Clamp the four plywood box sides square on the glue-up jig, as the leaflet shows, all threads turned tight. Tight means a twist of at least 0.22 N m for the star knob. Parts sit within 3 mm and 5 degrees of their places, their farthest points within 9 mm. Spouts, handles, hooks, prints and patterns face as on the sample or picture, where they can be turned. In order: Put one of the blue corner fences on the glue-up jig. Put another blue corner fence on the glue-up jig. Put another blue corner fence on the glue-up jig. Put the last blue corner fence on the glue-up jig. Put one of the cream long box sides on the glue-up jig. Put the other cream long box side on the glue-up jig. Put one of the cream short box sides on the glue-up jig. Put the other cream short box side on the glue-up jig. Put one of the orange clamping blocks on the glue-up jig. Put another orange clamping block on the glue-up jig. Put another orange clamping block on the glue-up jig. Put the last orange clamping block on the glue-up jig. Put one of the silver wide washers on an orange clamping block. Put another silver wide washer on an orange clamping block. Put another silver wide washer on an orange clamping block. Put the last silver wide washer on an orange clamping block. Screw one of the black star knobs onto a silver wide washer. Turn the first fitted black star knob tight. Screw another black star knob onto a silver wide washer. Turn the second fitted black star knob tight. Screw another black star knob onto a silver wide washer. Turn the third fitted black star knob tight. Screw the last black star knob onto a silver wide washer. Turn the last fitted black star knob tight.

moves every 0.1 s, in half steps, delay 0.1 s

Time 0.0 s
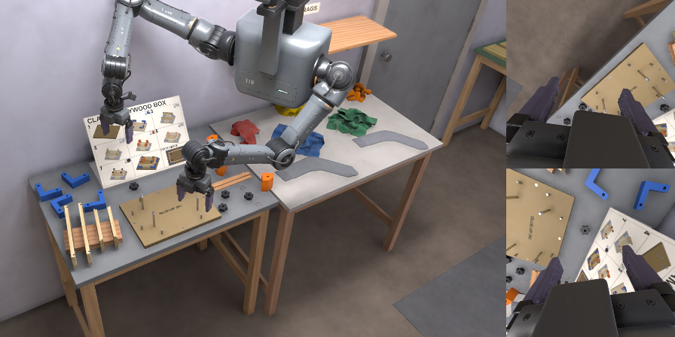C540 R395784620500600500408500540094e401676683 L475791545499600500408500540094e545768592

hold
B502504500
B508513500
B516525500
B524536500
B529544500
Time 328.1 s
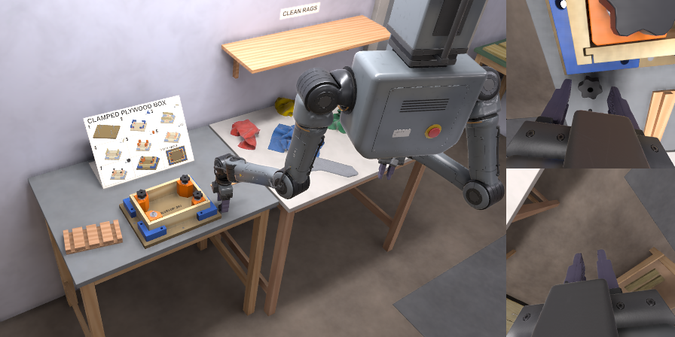C540 R653800608500600500600500499022e702744532 L498848602500600500471500596057e551754541

L500516500
hold
hold
hold
L500500500500500500460
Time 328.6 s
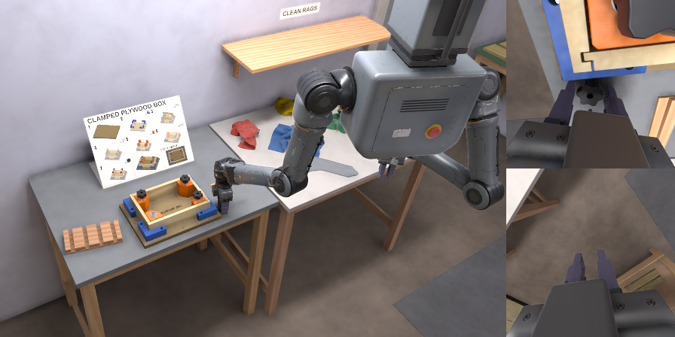C540 R653800608500600500600500499022e702744532 L498852602500600500471500596046e550754542

L500500500500500500460
L500500500500500500460
L500500500500500500460
L500500500500500500490
L500500500500500500490
L500492500500500500490
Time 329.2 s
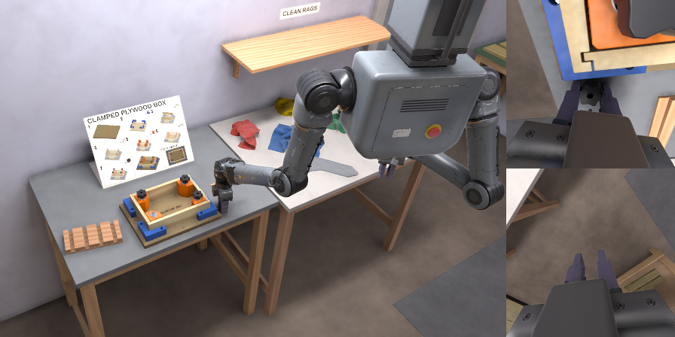C540 R653800608500600500600500499022e702744532 L498852602500600500471500596033e550754542

L500474500
L500448500
L500422500
L494408498500496500500
L486402491500490500500
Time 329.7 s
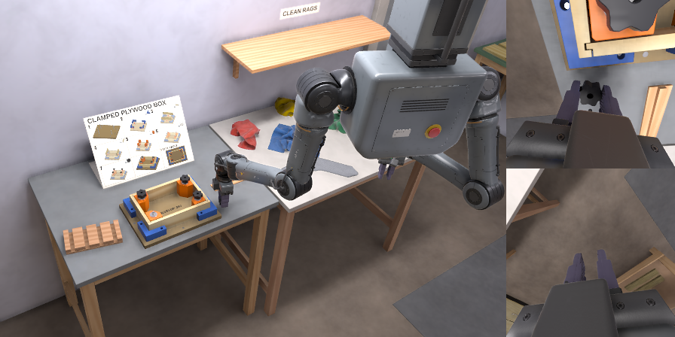C540 R653800608500600500600500499022e702744532 L498838602500600500471500596033e556754538

L470414483498478499500
L449438474498462499500
L430462466500448500500
L416484461500438500500
L408498454500432500500
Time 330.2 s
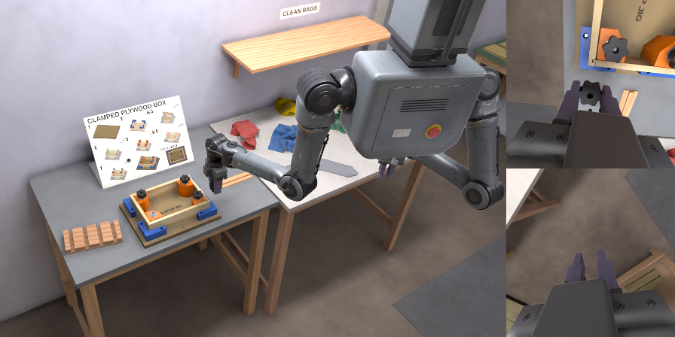C540 R653800608500600500600500499022e702744532 L487821597500600500446500584033e557754540

L407500453499432502500
L407498453499432502500
L408498454500432500500
L408500454500432500500
L408500454499432502500
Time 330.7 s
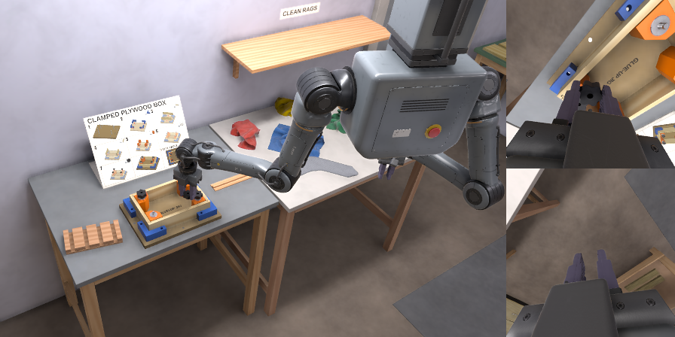C540 R653800608500600500600500499022e702744532 L460821583501600501404500527033e540751549

L410498455499434502500
L417498459499440502500e430474513
L432500466499448502500e438474509
L447502473500460500500e450476508
L466508485500474500500
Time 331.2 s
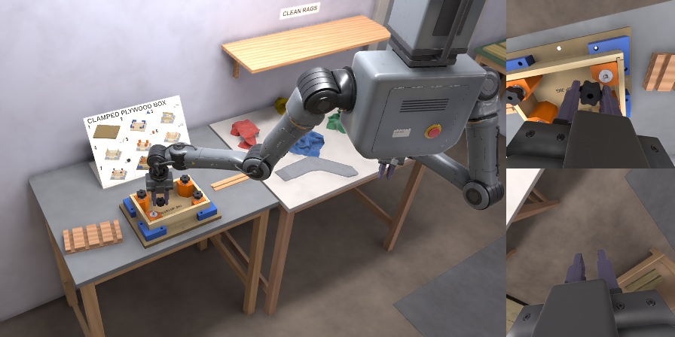C540 R653800608500600500600500499022e702744532 L439821572500600500403500475033e524746553

L482516491499488502500
L495516496500496500500
hold
hold
L499500502
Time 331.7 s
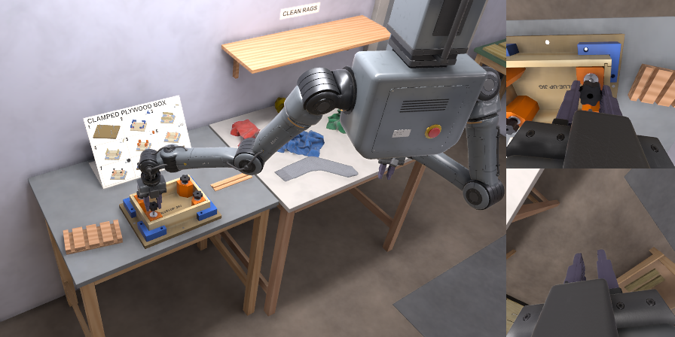C540 R653800608500600500600500499022e702744532 L434824570500600500407500462033e518743554

hold
hold
L500506500
L501514498500494500500
L500514500500470500500
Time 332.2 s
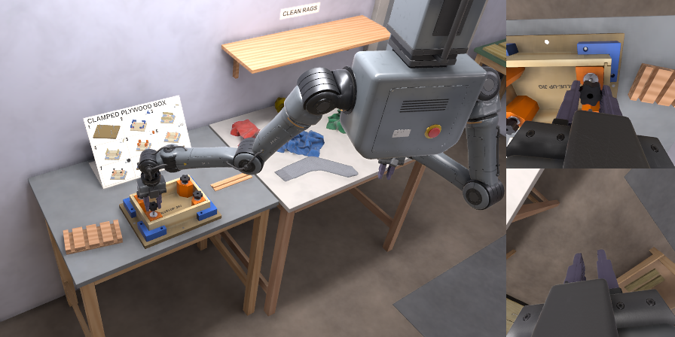C540 R653800608500600500600500499022e702744532 L434825570500600500407500462033e518742554

L500510500499444502500
L499506502499424502500
L502508501500414500500
L500508500500416500500
L500508500500424500500
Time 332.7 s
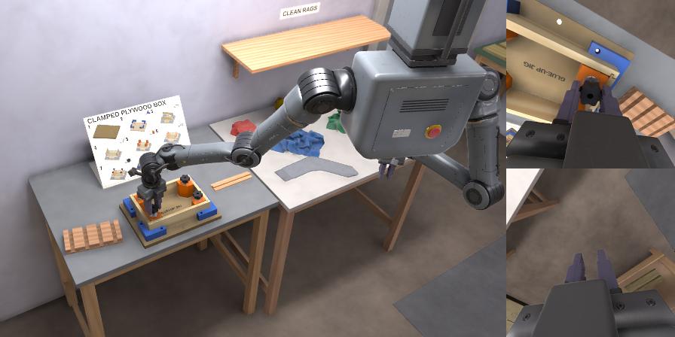C540 R653800608500600500600500499022e702744532 L434828570500600500448500415033e514738561

L500508500500440500500
L500508500500458500500
L500504500498480499500
L500502500500494500500
hold
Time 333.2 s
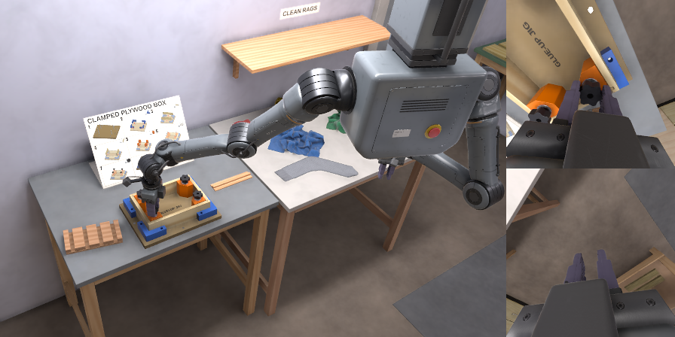C540 R653800608500600500600500499022e702744532 L434829570500600500484500401033e511735564

hold
L500504500500544500500e514516483
L500504500500594500500
L498504499499618502500
L498504499499622502500
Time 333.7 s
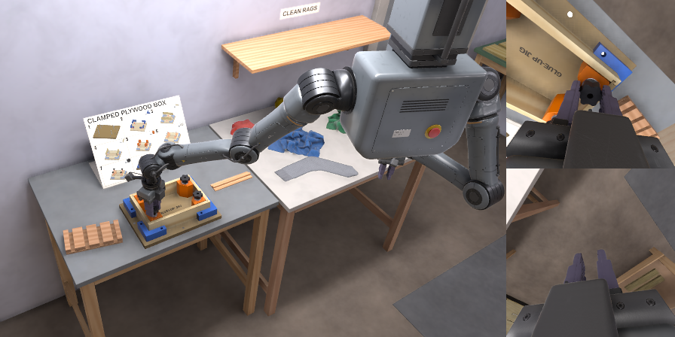C540 R653800608500600500600500499022e702744532 L434829570500600500435500424033e515739559

L498504499500622500500
L498504499499622502500
L500504500499622502500
L500504500500622500500e494504459
L498504499500622500500
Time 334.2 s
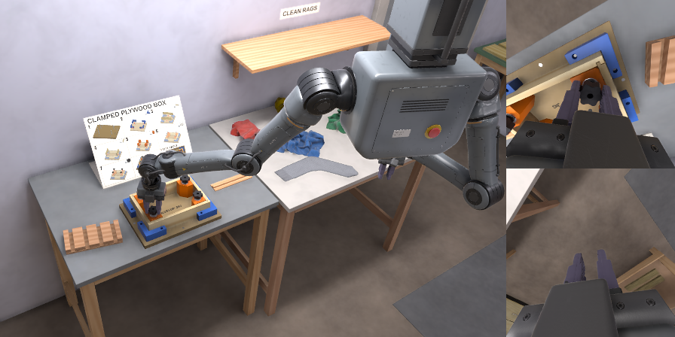C540 R653800608500600500600500499022e702744532 L434829570500600500401500515033e517742552

L498504499499622502500
L499504502499622502500
L499504502499620502500
L499504502500620500500
L499504502500622500500
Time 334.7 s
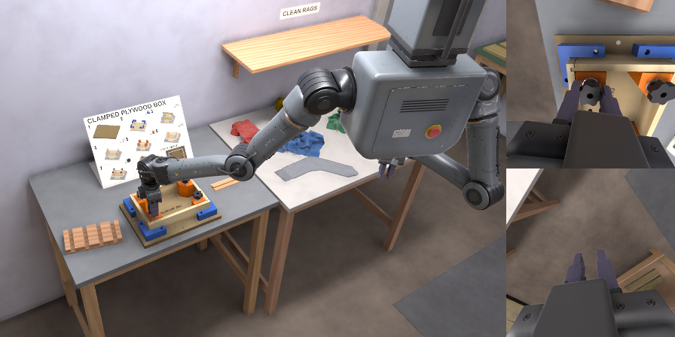C540 R653800608500600500600500499022e702744532 L434829570500600500470500596033e512740543

L499504502500622503500
L499504502502622501500
L499504502500622500500
L499504502502622501500
L500504500502622501500
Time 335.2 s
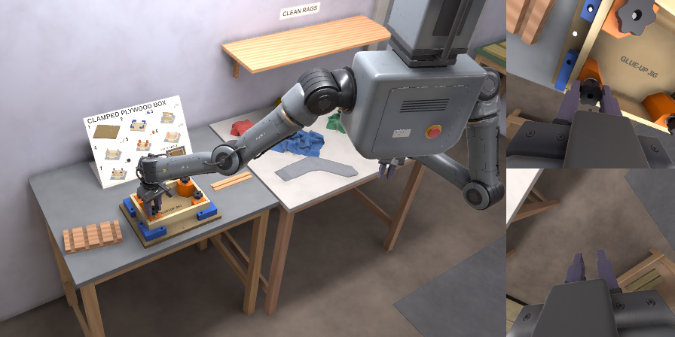C540 R653800608500600500600500499022e702744532 L434829570500600500581500559033e500731539

L500504500502622501500
L500504500500622500500
L500504500500620500500
L500504500500620500500
L500504500500622500500
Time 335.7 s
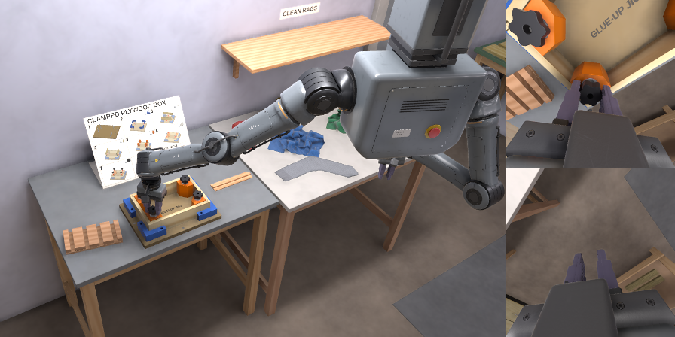C540 R653800608500600500600500499022e702744532 L434829570500600500593500463033e495725539

L500504500500622500500
L500504500500622500500
L500504500500622500500
L500504500500612500514
L500504500500570500500
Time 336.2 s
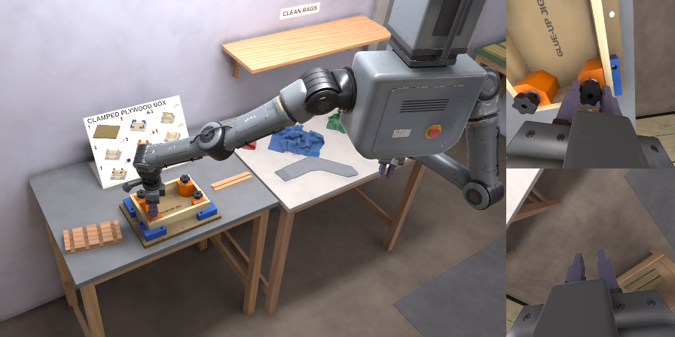C540 R653800608500600500600500499022e702744532 L434829570500600500508500400033e491721542

L500504500500528500500
hold
hold
hold
hold
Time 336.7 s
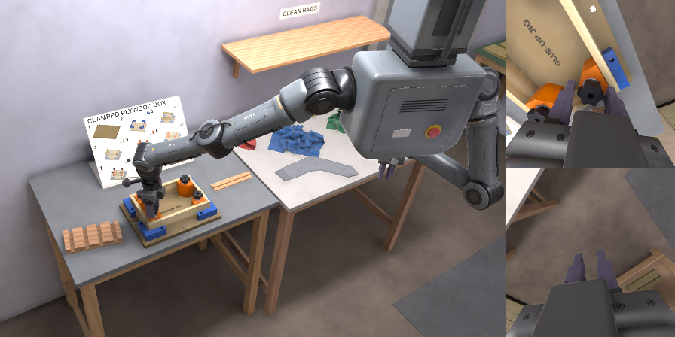C540 R653800608500600500600500499022e702744532 L434830570500600500486500401047e490720543

L501500498
hold
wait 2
L500500500500450500500
L500498500500400500500
L502500501500384500500
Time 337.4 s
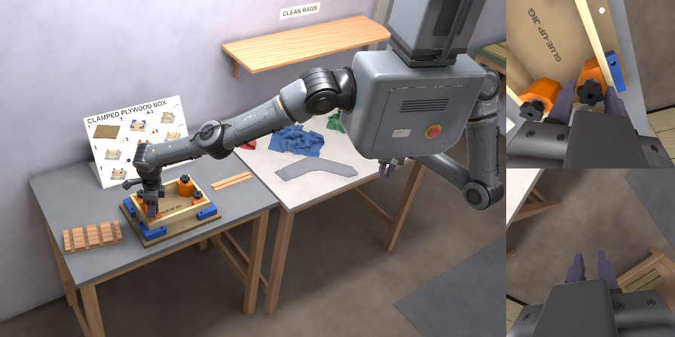C540 R653800608500600500600500499022e702744532 L434830570500600500523500403047e491721542

L500500500500384500500e514520489
L499500502500382500500
L501500498500382500500
L500500500500382500500
L498500499500384500500
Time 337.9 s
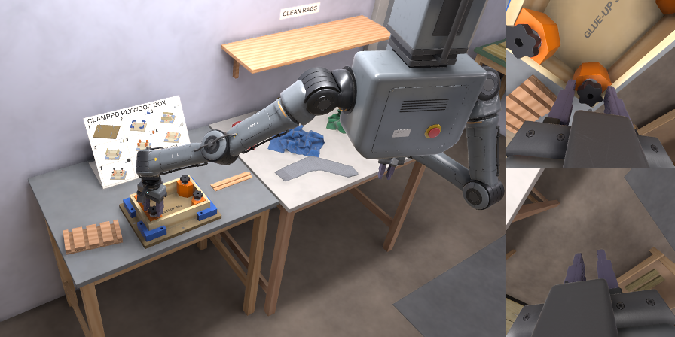C540 R653800608500600500600500499022e702744532 L434830570500600500598500479047e495726539

L499500502500384500500
L500500500500382500500e527528496
L502502501500382500500
L501502498500384500500
L500500500500384500500
